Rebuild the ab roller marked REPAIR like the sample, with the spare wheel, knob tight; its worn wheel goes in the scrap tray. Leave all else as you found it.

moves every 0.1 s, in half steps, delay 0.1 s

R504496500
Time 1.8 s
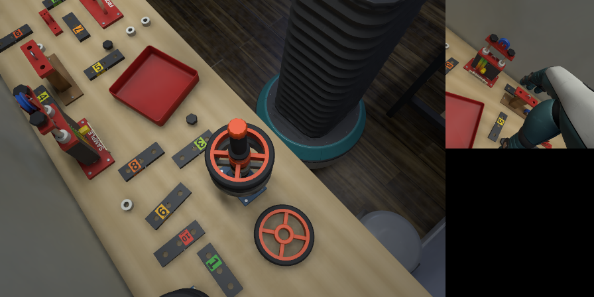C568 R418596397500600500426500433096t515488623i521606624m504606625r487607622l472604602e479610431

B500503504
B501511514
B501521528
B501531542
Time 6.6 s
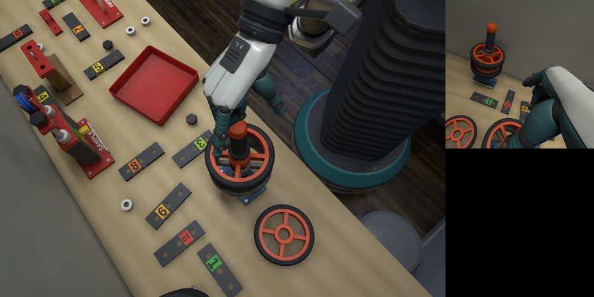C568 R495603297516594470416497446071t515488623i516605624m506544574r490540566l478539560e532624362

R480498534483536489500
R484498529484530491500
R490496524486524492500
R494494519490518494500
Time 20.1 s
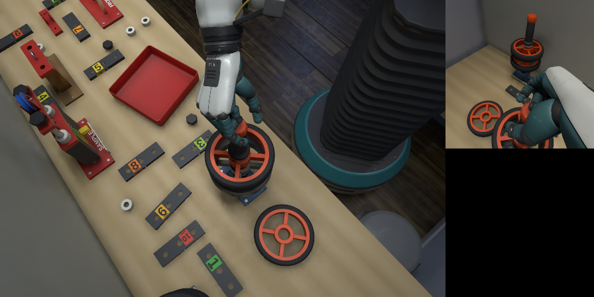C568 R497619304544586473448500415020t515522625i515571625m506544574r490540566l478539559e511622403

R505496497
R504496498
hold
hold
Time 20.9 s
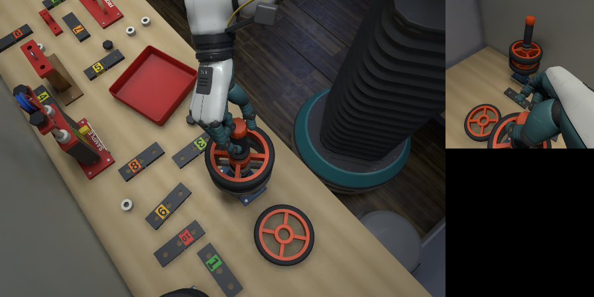C568 R493619299544585473448500415023t516519625i515571625m506544574r490540566l478539559e514624394

R454498548t494508499
R465498565t489510499
R490500565t483513498
R526502552t486511498
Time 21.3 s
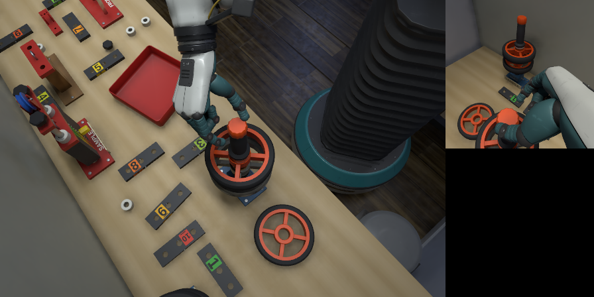C568 R486618306544586473447500415026t524516625i515571625m506544574r490540566l478539559e508618404

R556496519t497501500
R567492486t501497501
R556494456
R548498437i502489500
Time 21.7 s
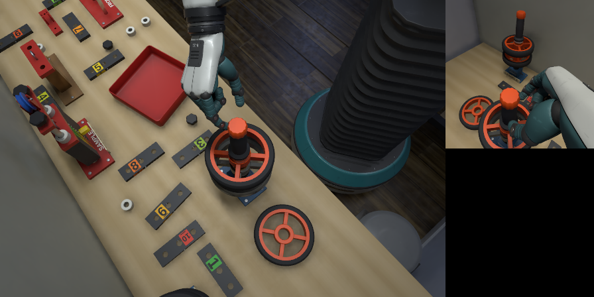C568 R491619312542586472446499416023t513524624i513581625m506544574r490540566l478539559e505610418

R515498437t501499500i503483500
R476496447
R451498477i500499500
R446498514i500502500
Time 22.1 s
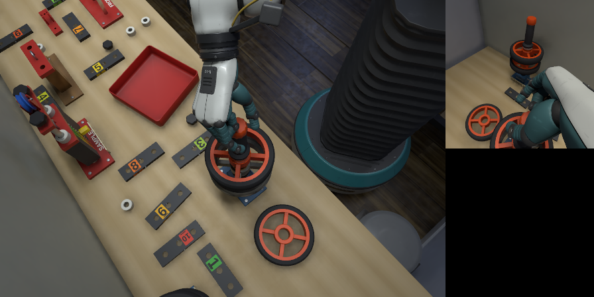C568 R494619299544586473448500415019t515522624i515570625m506544574r490540566l478539559e513624394

R453498544
R463500561t490505500
R488504566t485504500
R519504556t483504500
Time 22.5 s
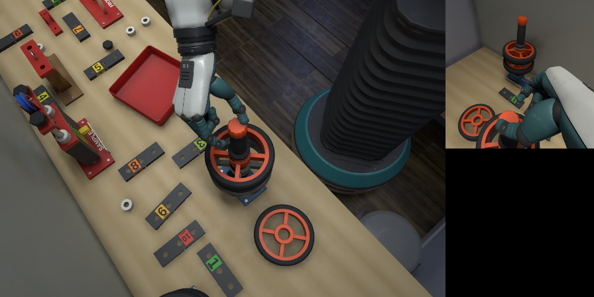C568 R486618307544585472447499415019t528523624i515571625m506544574r490540566l478539559e507616408

R549500530t488500499
R562494496t498499500
R557494466
R552498442t503499501
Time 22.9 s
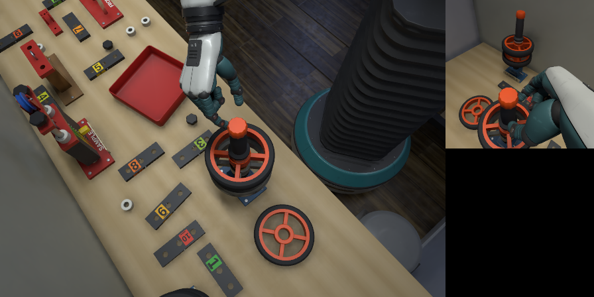C568 R490619313543586472446499416022t512523624i513578626m506544574r490540566l478539559e505609419

R530498434t502499500i503484499
R490496440i502486499
R458496466i500497500
R447498504i500501500
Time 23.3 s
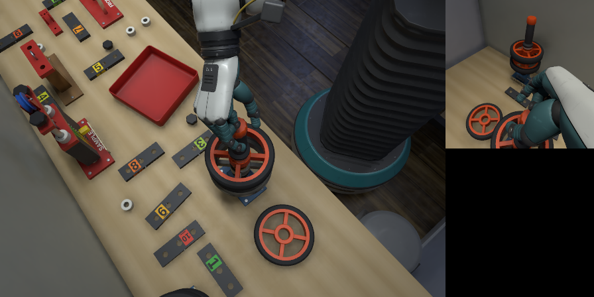C568 R494619299544586473448500415019t515522624i516569625m506544574r490540566l478539559e514624393

R450498537
R458498557t490504500i500502500
R477502565t484503500
R508504560t482505500
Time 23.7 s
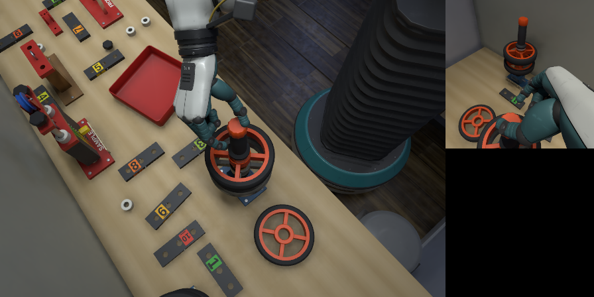C568 R486618305544585472447499415021t529521624i516571625m506544574r490540566l478539559e508616406

R541504541t484500499
R560494506t497499500
R561494473t502499500
R553496448
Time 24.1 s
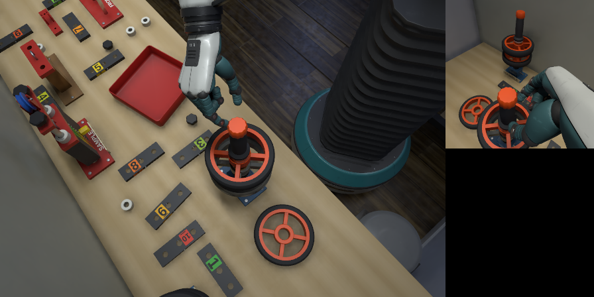C568 R490619313543586472447499415021t511523624i514575625m506544574r490540566l478539559e504608419

R541498434i503487500
R502496437t501499500i503484499
R466496455i501495500
R448498492i499500500
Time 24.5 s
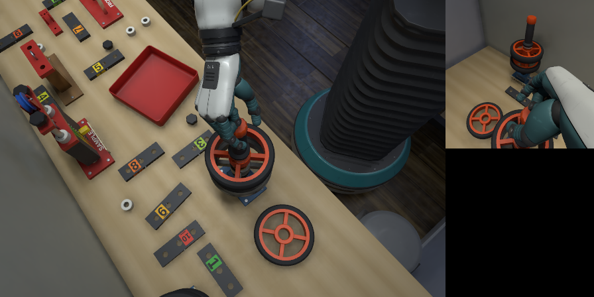C568 R495618299544586473448500415019t514522624i516570625m506544574r490540566l478539559e514624393

R446498527
R455498552t493505500i499502500
R469500565t489505500
R500504562t484506500
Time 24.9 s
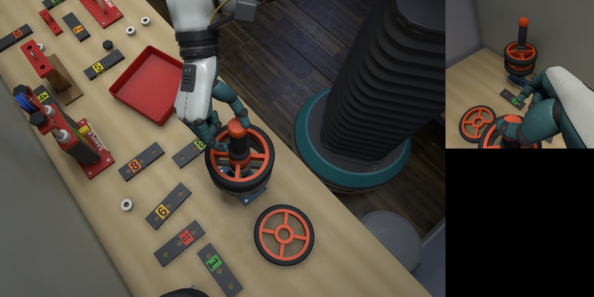C568 R488618303544585472448499415024t530518624i515571625m506544574r490540566l478539559e510620399

R533506548t484501500
R557496517t494500500
R563492481t499499500
R555496454t501498500
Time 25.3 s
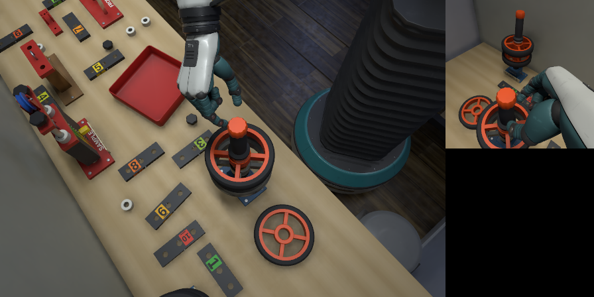C568 R490619313543586472447499415020t513524624i514574625m506544574r490540566l478539559e504608419

R547498436t502498500i503489500
R514496438i503483499
R474496448t501500500i501493499
R450498480i500499500
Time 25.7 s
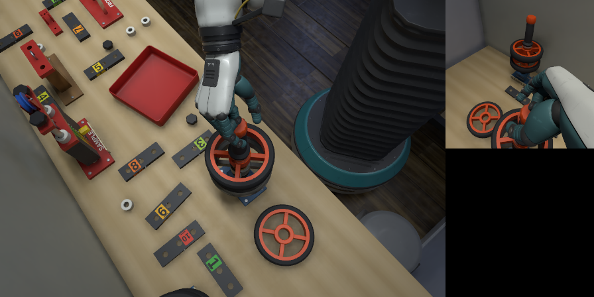C568 R495618300544586473448499415020t515522624i516570625m506544574r490540566l478539559e513624394

R448498517i499502500
R453498547
R463498561t490506499i500501500
R491502558t483505500
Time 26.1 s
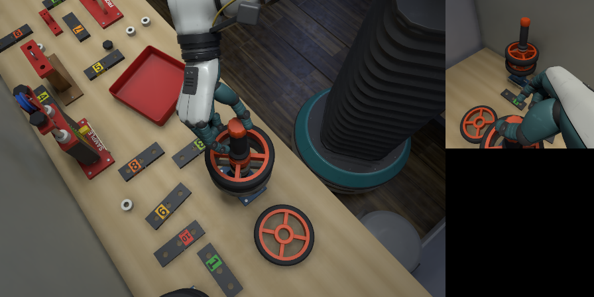C568 R488618301544585472448499415024t531518624i515571625m506544574r490540566l478539559e511620397

R527506540t482505499
R552500508t491501500
R558494482t499499500
R548494462t503498501
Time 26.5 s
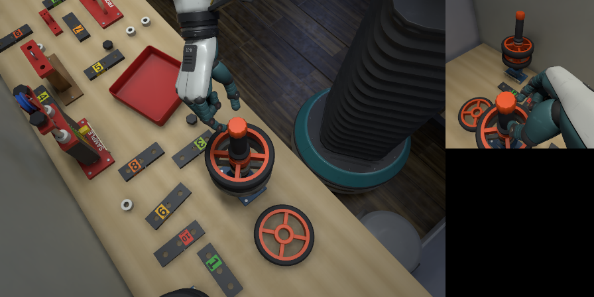C568 R489619311544586472447499415019t512524624i515573625m506544574r490540566l478539559e506613414

R534496458i501491500
R517496473i501493499
Ri500498500
Ri499500500
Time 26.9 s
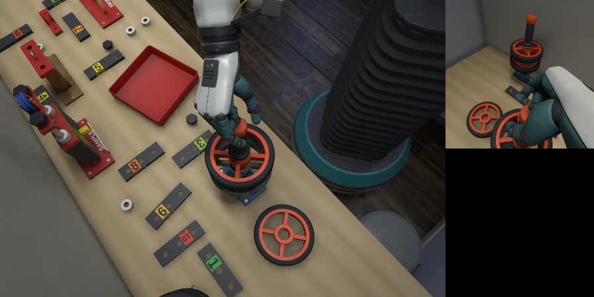C568 R497619303544586473448500415020t515522625i515571625m506544574r490540566l478539559e511622401

hold
Ri500501500
hold
R506496499
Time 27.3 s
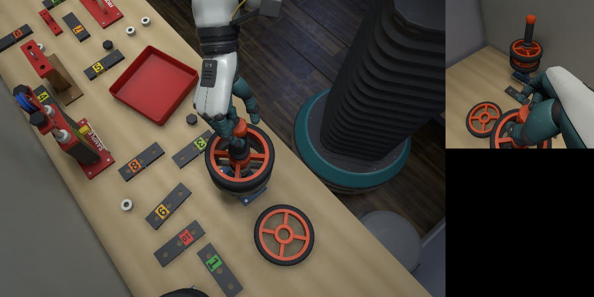C568 R496619303544586473448500415020t515522625i515572625m506544574r490540566l478539559e511622401

hold
hold
hold
R486496492
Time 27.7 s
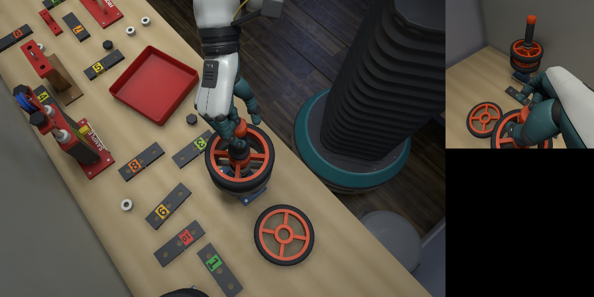C568 R496619303544586473448500415020t515522625i515572625m506544574r490540566l478539559e511623401

R471496484
R464496497
R462496518
R464498538
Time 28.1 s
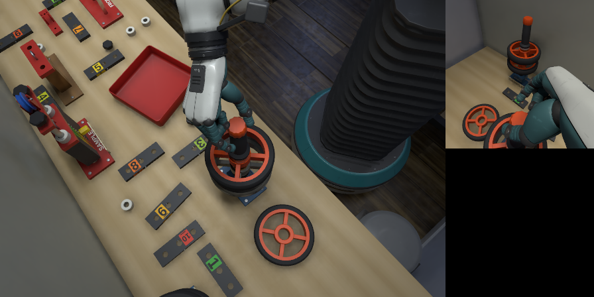C568 R491618302544585473448500415027t520515625i515572625m506544574r490540566l478539559e512622397

R474498544t493510498
R502498538t496510498
R532496526t499503499
R549494503t501499500
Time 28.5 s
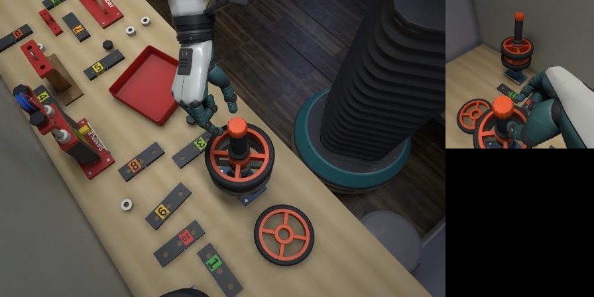C568 R487619310544586473447500415019t513524624i515572625m506544574r490540566l478539559e507615410

R545494482t502498501
R521498472i501493500
R494500476i502488499
R485498490i501491499
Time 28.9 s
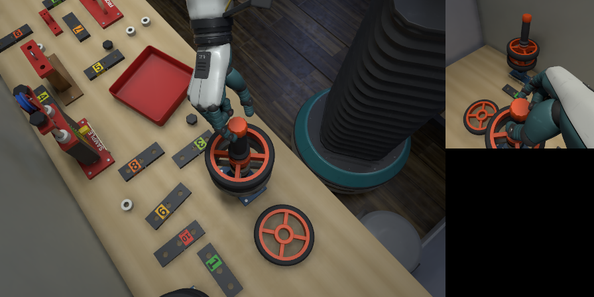C568 R493619306544586473448499415022t515522624i515575626m506544574r490540566l478539559e508617409

Ri500497500
Ri500501500
R503496501i499502500
hold
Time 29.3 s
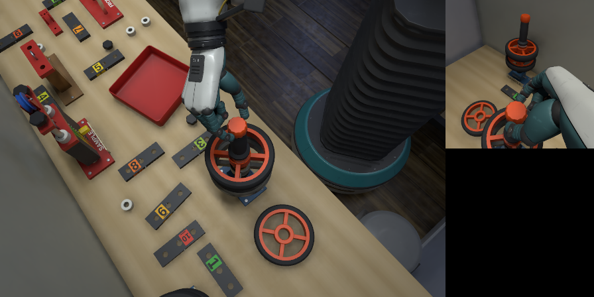C568 R491619306544586473448500415020t515522625i516571625m506544574r490540566l478539559e509619405

Rt500506500i500496500
Ri500496500
Rt500501500i500496500
Rt500506498i500496499
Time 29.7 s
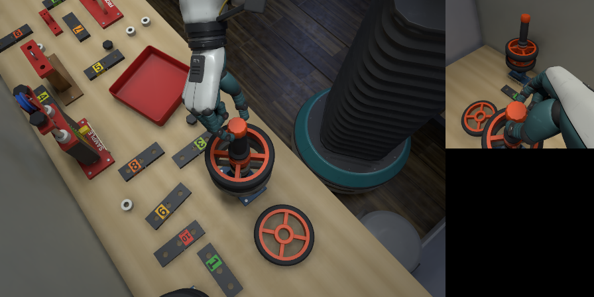C568 R491619306544586473448500415018t515523625i515570625m506544574r490540566l478539559e509619405

Rt501517495i502485496m500500498r500500497l501500498
Rt502528491i504476492m500500497
Rt502529490i504474490m500500497r500500497l501501497
Rm500500497r500500497
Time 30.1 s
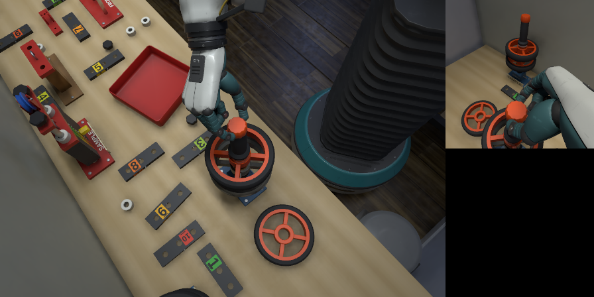C568 R491619306544586473448500415015t515525624i516568625m506544571r490540564l479539557e509619405

Ri503474491m500500497r500500497l500500498
R502494499m500500497r500500497l500500498
R503492501m500500497r500500497l500500498
R503492501
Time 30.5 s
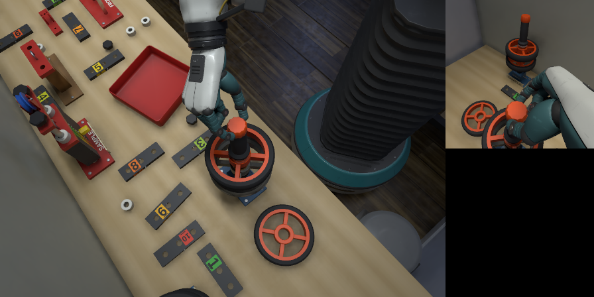C568 R491618306544586473448500415015t515525624i515568625m506544568r490540561l479540555e509619405

Rm500500497r500501497l500501498
R502494499
R503492501
R503492501m500501498r499501498l500501498
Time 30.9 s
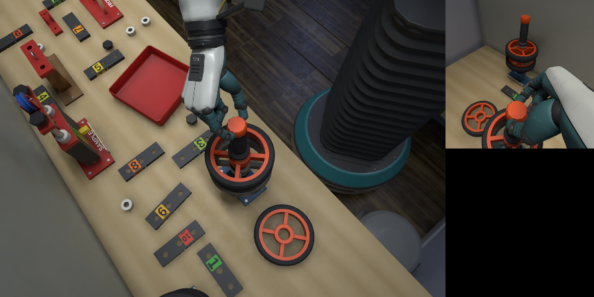C568 R491618306544586473448500415015t515526624i515568625m506544565r490541558l479541552e509619404

R503490501
R503488501
R503488501i505473490r500502499
R503490501
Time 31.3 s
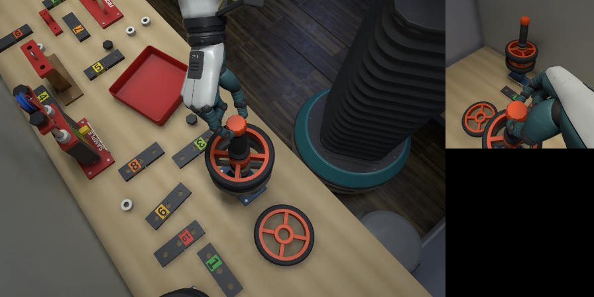C568 R491616306544586473448500415015t515526624i515568625m506545563r490542556l478542551e509618404

hold
hold
hold
hold
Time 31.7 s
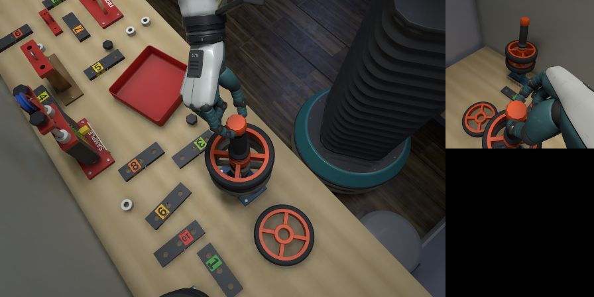C568 R491616306544586473448500415015t514526624i517568625m506545563r490543556l478542551e509618403

Rt504527491
R501496502
hold
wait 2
R513488499t505527491
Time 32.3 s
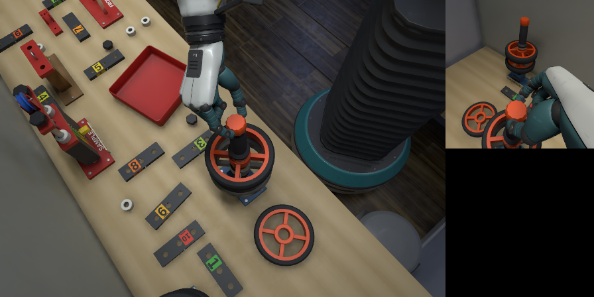C568 R491616306544586473448500415015t515526624i517568625m506545563r490543556l478542551e509618404

R529482498500504500500
R558488493500508500500
R586500490502512499500
R598514487500514500500
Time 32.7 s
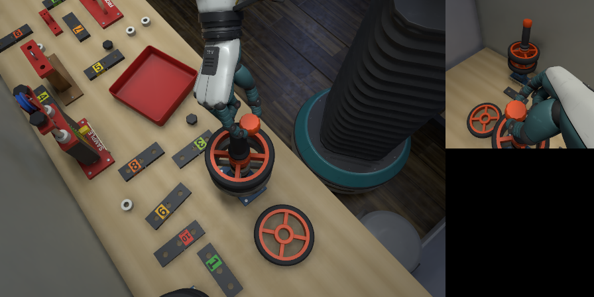C568 R501614304542586471443500418015t517526624i517568625m506545563r490543556l478542551e511622402

R600530486500514500500
R589550488500512500500
R580566488500510500500
R569578492502508499500
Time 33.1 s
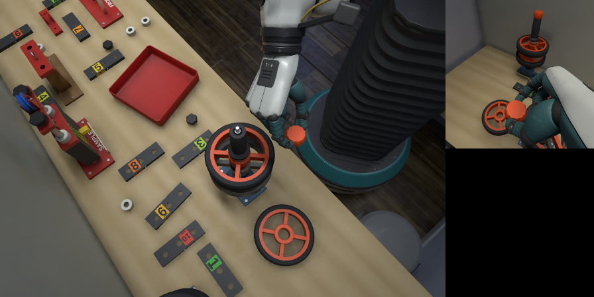C568 R520625301539585466436500424015t517526624i517568625m506545563r490543556l478542551e525640395

R562586493502506499500
R554590495501506502500
R548592496501506502500
R541594496500506500500
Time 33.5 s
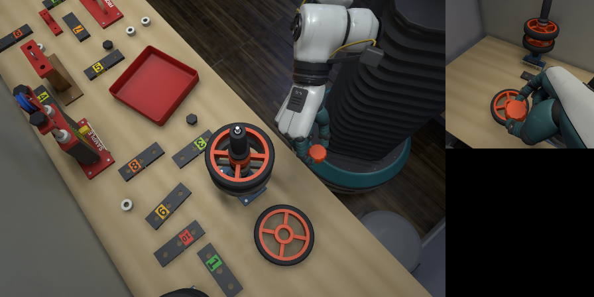C568 R530642300538586465432500426015t517526624i517568625m506545563r490543556l478542551e542653393

R534596495500506500500
R526600497500506500500
R520602498500508500500
R511602499501508502500
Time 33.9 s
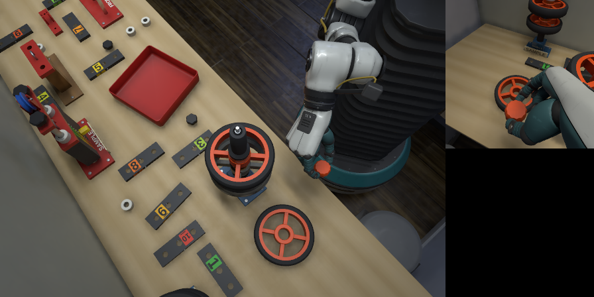C568 R537666299537586463428501430015t517526624i517568625m506545563r490543556l478542551e564664399

R504602498499508503500
R497602499498510501500
R494602501500510500500
R494594501500508500500
